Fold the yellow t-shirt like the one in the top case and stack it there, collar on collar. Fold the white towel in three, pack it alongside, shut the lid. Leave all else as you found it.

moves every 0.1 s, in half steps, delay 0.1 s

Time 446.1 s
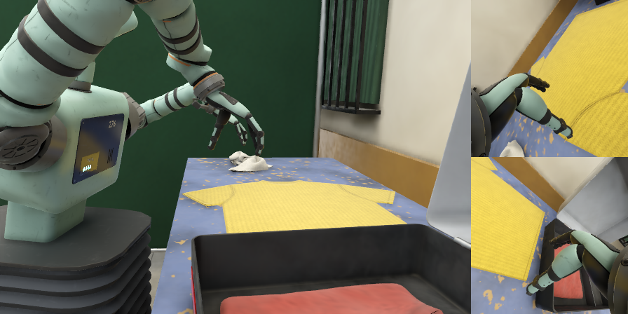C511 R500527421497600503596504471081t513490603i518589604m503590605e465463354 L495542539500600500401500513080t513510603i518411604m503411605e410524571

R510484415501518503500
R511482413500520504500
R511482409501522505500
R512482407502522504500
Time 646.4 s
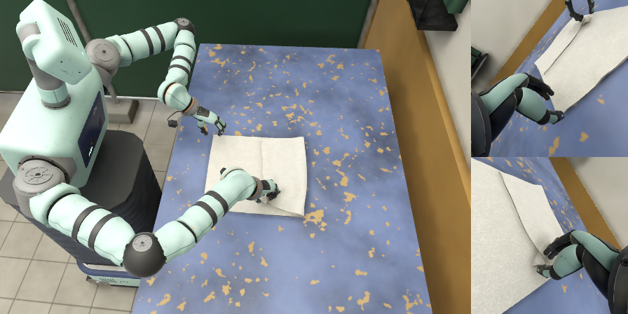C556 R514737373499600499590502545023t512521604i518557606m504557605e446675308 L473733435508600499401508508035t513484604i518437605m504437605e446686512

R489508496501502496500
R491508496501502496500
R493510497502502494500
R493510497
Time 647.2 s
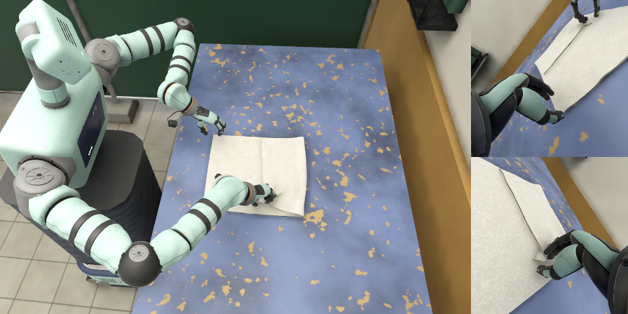C556 R512740372505600502590495542024t512521604i518558606m504557605e444678305 L473733435508600499401508508035t513484604i518437605m504437605e446686512

hold
Rt501503500i500496500m500499500
Rt502515497i500489498m500495499
Rt501504500i500498500m500499500
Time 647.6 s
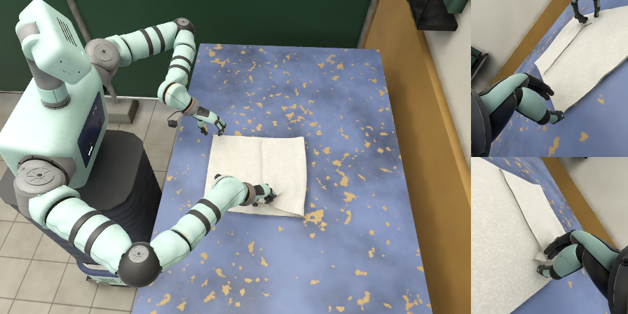C556 R512740372505600502590494542018t513526604i518557605m504555605e444678304 L473733435508600499401508508035t513484604i518437605m504437605e446686512

Rt501515495i499489497m500494498
Rt499496502i500502501m500499501
Rt500504499i500495499m500498500
Rt501513495i500489496m500495498
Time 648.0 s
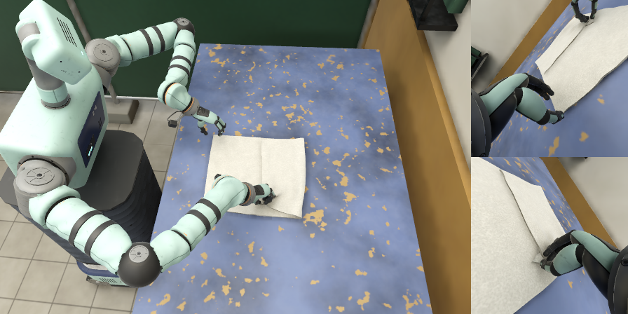C556 R512740372505600502590495542009t513531603i518553605m504552605e444678304 L473733435508600499401508508035t513484604i518437605m504437605e446686512

Rt502518492i499486495m500494497
Rt502516492i499487495m500494497
R498502499t502509496i500491497m500497499
Rt504517490i500485493m500494498
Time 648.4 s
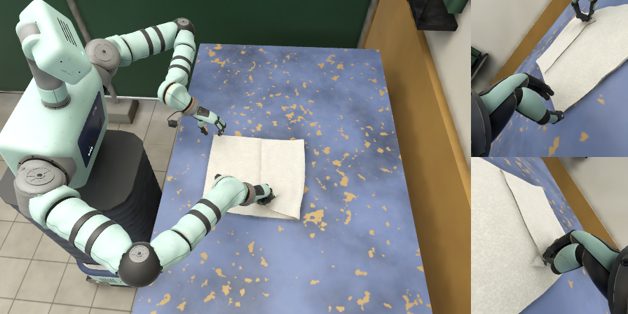C556 R512740372505600502590495542000t513542599i517547603m504546602e444678305 L473733435508600499401508508035t513484604i518437605m504437605e446686512

Rt504519488i499483492m500494498
Rt504519488i499482492m500493498
Rt505519488i499481491m501493497
Rt505519488m501493497
Rt501491506i500507502m500500503
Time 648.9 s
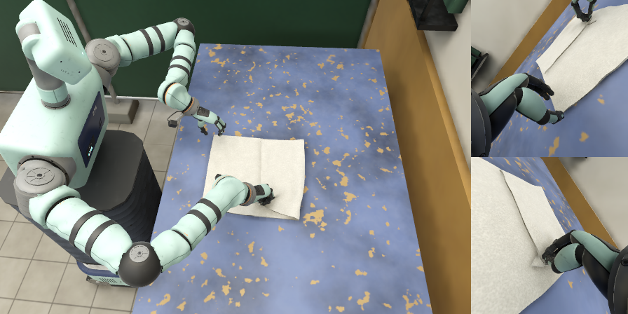C556 R512740372505600502590495542000t512545599i518545603m504544602e444678305 L473733435508600499401508508035t513484604i518437605m504437605e446686512

Rt501492506
Rt501494505m500498502
Rt501498503m500496501
R500498500500500500500t501500502i500505502m500495500
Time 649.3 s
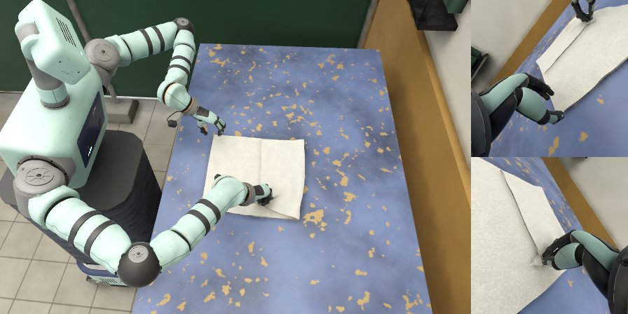C556 R512740372505600502590495542000t512541604i518548604m503543606e444678305 L472733435509600499401509508035t513484604i518437605m504437605e446686512

Rt501503500i500502501m500497499
Rt503518492i499489497m501491495
Rt505531482i499480491m502486492
Rt506535476i499477488m502485491
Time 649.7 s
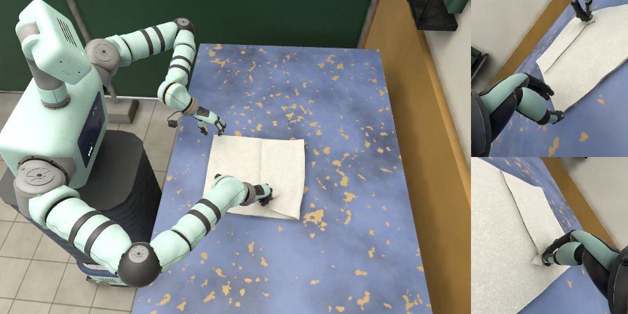C556 R512740372505600502590495542000t512546603i517548605m503538604e444678305 L473733435508600499401508508035t513484604i518437605m504437605e446686512

hold
Rt507527480m501493495
Rt507523483i499482490m501495497
hold
R496494499t506517488i499485493m500498499 L505496498
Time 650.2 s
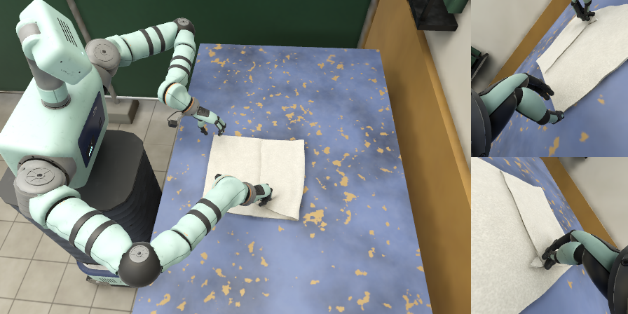C556 R512740372505600502590495542000t511553599i518544602m504532601e444678305 L473733435508600499401508508035t513484604i518437605m504437605e446686512

R496486499t504502498i499490498m500503501 L514494497
R498482499t502482505i500502502m499514504 L523492496
R498480499t501481505i500502502m499511504 L527492495
R500482500501502498500t501478505i500505501m499513504 L530492494499500502500
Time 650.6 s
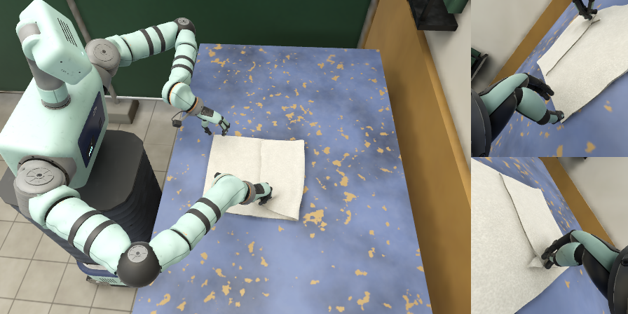C556 R512737372505600502590495542000t511549599i518545604m504534600e444676304 L478732434508600500401508508035t513484604i518437605m504437605e446686512

R500488500501506498500t501482505i500503501m499512505 L533492493
R502494501501510496500t501480506i500506501m499515506 L537492493
R501494503500512496500t501482506 L541492494500500500500
R502494501500514496500t501479506i500508501m499518507 L543492493
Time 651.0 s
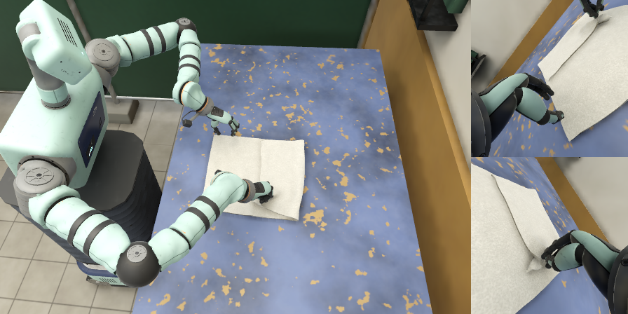C556 R513736372507600502593493536000t512546599i518546604m504534598e444676304 L486731433507600499401507508035t513484604i518437605m504437605e448685510

R504494501500516494500t501480506m499516507 L545494494500500500500
R504494500503518493500t500481505i500506501m500514506 L545496494
R504494500503518493500i499503500m500508501 L546496492500500500500
R504494501501518492500t500494500i499504500m500507500 L546498492499500502500
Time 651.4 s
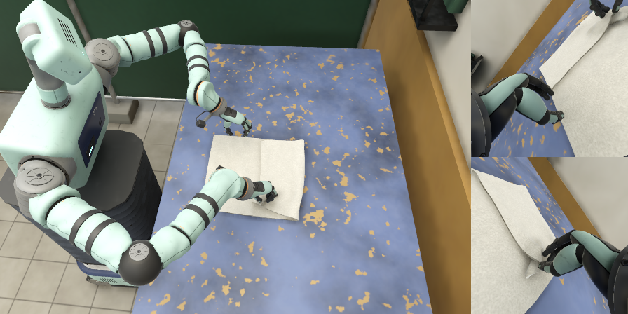C556 R515735372512599502596488523013t513526604i518553605m504551605e445677305 L497731432506600500400506508035t513484604i518437605m504437605e451685506

R506496502501518492500 L546500492
R506498502500518494500t500495500i500504500m500505500 L543504493500500500500
R504500500500518494500t500498500i500502500 L541506494
R502502501500516494500t500494500i500505500m500506500e511496517 L538508495500500500500
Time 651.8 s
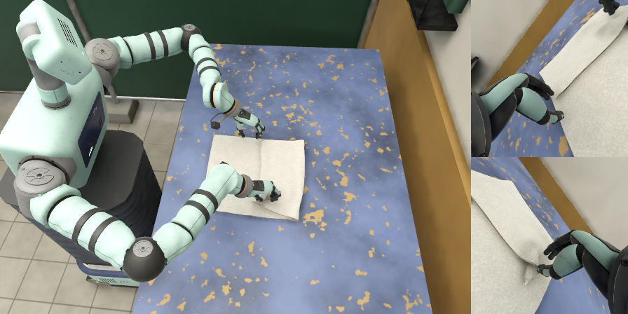C556 R516735372518598501598482509023t513522604i517558605m503557605e446678308 L507732430504600500400504508035t513484604i518437605m504437605e453687502

R499504502500516494500t500497500i500503500m500504500e515476523 L534510494
R499504502500516494500t500494500i500505500m500505500e515462527 L527512495
R499504502500514494500t500499500i500502500m500502500e516454532 L521516495500500500500
R498502499501512496500t500494500i500506500m500505500e515458534 L516520498
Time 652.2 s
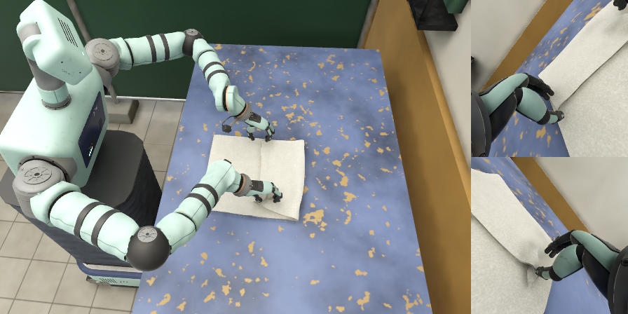C556 R517737373523597499597477498033t513517604i517562605m503563605e449670313 L514736429503600500400503508035t513484604i518437605m504437605e455689498

R496500499501510496500t500489500i500510500m500510500e511468528 L507520498
R498498499499506497500t500486500i500513500m500513500 L502512501
Rt500489500
Rt500492500
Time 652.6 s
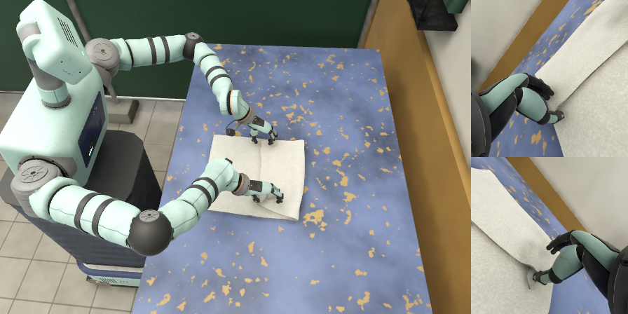C556 R517737372524597498597476493058t512505604i518575605m503575605e451665317 L516739429503600500400503508035t513484604i518437605m504437605e455691497

Rt500494500
hold
hold
R496500499502506501500 L498500499
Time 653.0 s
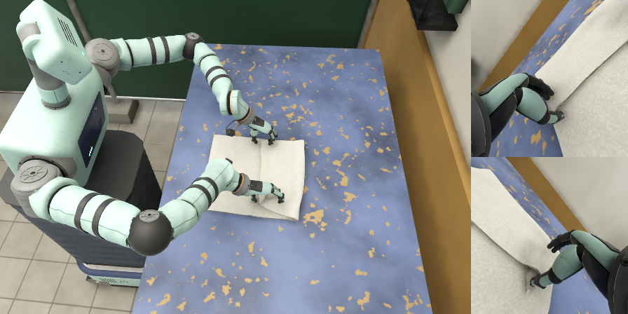C556 R517737372524597498597476493064t512500605i518576605m503577605e451665317 L516739429503600500400503508035t513484604i518437605m504437605e455691497

R497504497501512503500t501500500 L498502499
R498506495499512502500t501501500 L496502499
R497506497499512502500 L496502499499500497500
R497506497501512503500t501501500 L498502499
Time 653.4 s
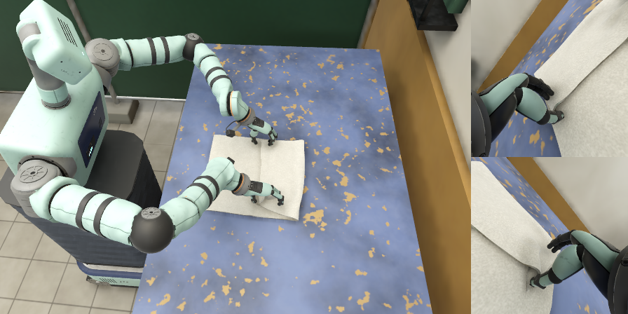C556 R517738371522598496596478484063t513501604i518576605m503577605e452666319 L516741429504600499400504508035t513484604i518436605m504437605e455692497

R499508497501512503500t501501500 L500502500501500498500
R499508497 L498502499
R499506497t501501500
R500506494
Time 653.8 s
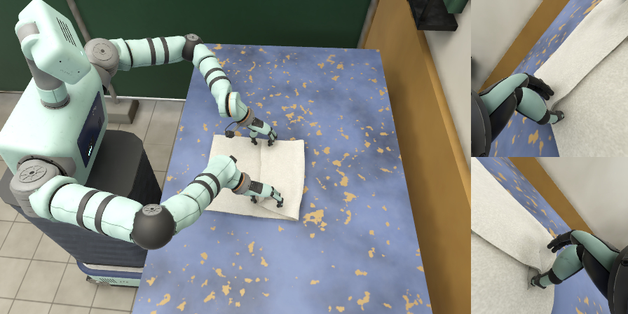C556 R516739371520598496596480479062t512502604i518576605m503577605e452666320 L516741429505600500400505508035t513484604i518436605m504437605e454692497

R500504489
R499504487
R499506485t499502500 Lt499501500i500501500
R498506484 Li500501501
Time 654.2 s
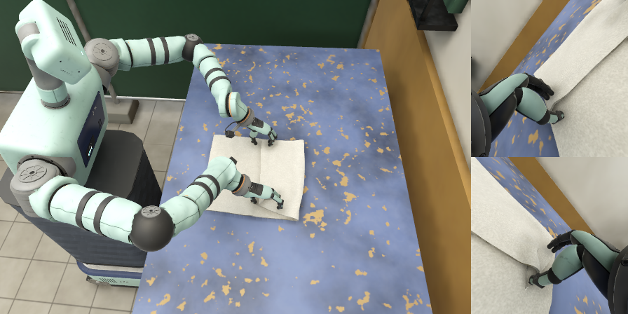C556 R517739369520598496596480479063t516501604i518576605m503577605e451666318 L516741429505600500400505508035t513484604i518436605m504437605e454692497

R498504484t496502500
R499504485t494502500
R499506485t493501500 Lt499501501i499501500
R498506482t492501500
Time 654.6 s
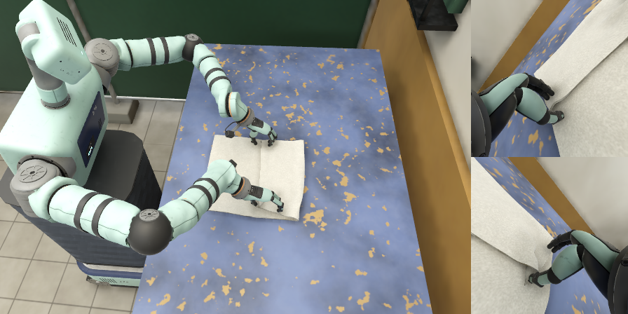C556 R516739367520598496596480479061t517502604i518576605m503577605e451666317 L516741429505600500400505508035t513485604i518437606m504437605e454692497

R498504482t491501500
R498504482t490501500
R497500486t495500500
R496498488t497500500 Lm500500501
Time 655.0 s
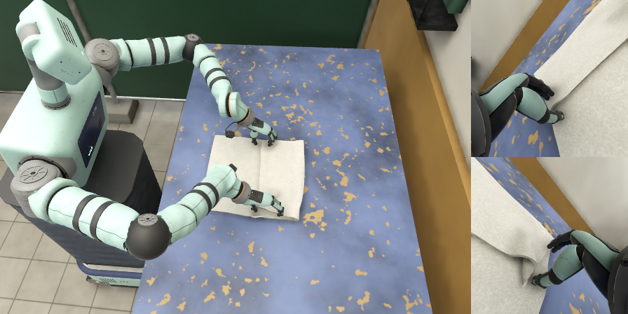C556 R516740364520598496596479479061t511503604i518576605m503577605e450666314 L516741429505600500400505508035t512485605i517437606m504437605e454692497

R499500487 Lt500500499i500500499
R499500487t498499500
R497498486
R497500490t498499500 Li501500500
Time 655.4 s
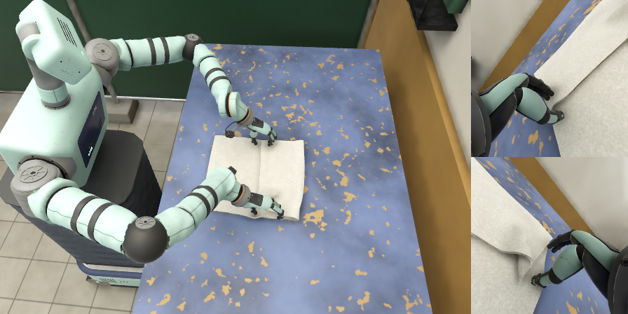C556 R516740361520598496596479479061t512503605i518576605m503577605e449666313 L516741429505600500400505508034t513484604i517437605m504437606e454692497

Lm499499500
Lt499501500
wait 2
R496496499 Li500499500m500499500
R494490500
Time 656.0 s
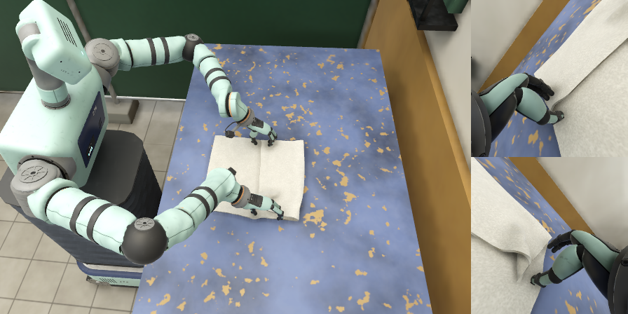C556 R516740361520598496596479479061t513503605i518576605m503577605e449666312 L516741429505600500400505508034t513484604i518437605m503437605e454692497

R492486503 Li500499501
R492484510t499499500 Lt499501501
R491484514t502500500
R492486516
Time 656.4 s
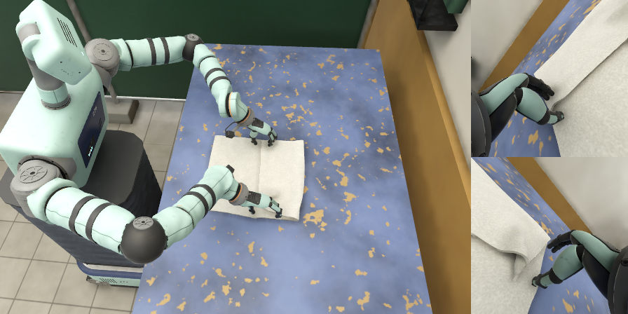C556 R514737363520598495596479479062t511502605i518576605m503577605e449664313 L516741429505600500400505508035t512485605i518437606m503437605e454692497

R495488519
R497490520t501500500
R498496521 Li500499500
R502500522 Lt500500499m501499500
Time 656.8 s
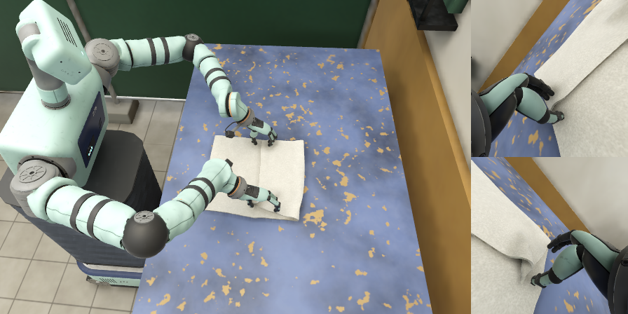C556 R514736367520598495596479479062t512502605i518576605m503577605e450663316 L516741429505600500400505508035t512485605i518437606m503437605e454692497

R504502517
R506506513
R506508507
R506508502 Li500499499
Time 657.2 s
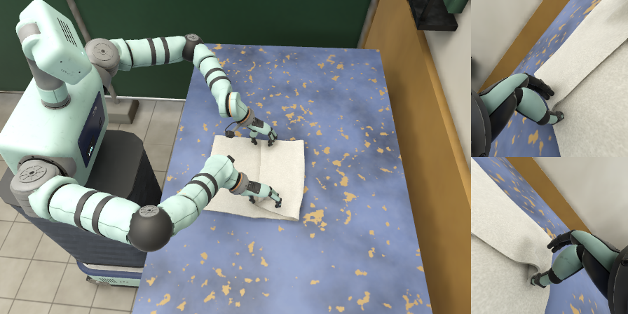C556 R515737370520598495596479479062t512502605i518576605m503577605e451664319 L516741429505600500400505508035t512485604i518437606m504436605e454692497

R504506500 Lt501500500
R503506497
R503506497 Lm500500501
R503506497 Lt500499500
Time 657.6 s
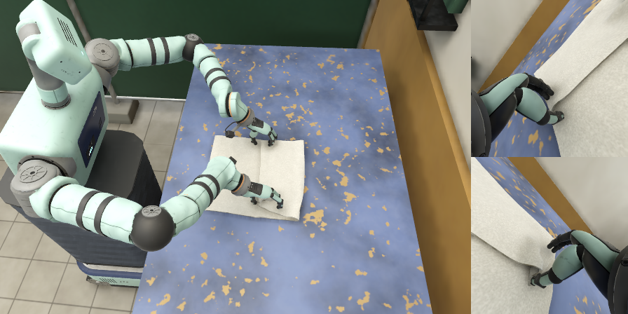C556 R517739370520598496596479479063t512501604i518576605m503577605e452666319 L516741429505600500400505508036t513485604i518436605m504436605e454692497

R502504494 Lt500492499i500504500m500502499
R500502489 Lt501486498i499508500m500505499
R499502487t500503500 Lt501487498i499509499
R499504487t499503500 Lt500494499i500505499m500504500
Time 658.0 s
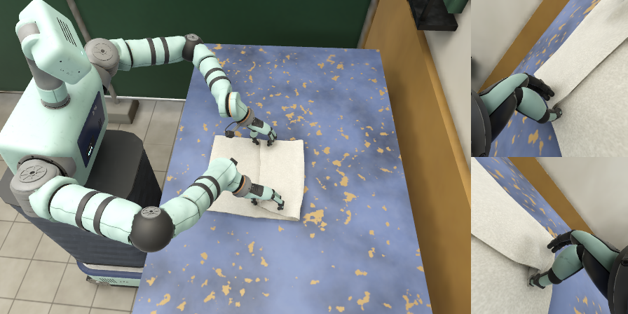C556 R517739368520598496596480479063t514501604i518576605m503577605e451666318 L516741429505600500400505508020t513474603i517442605m504440604e454692497

R496502488t498503500 Lt500499500i500503500
R496502488t497503500 Lt500502501i500501500
R497502486 Lt500503501
R497502486t496501500 Lt499503501
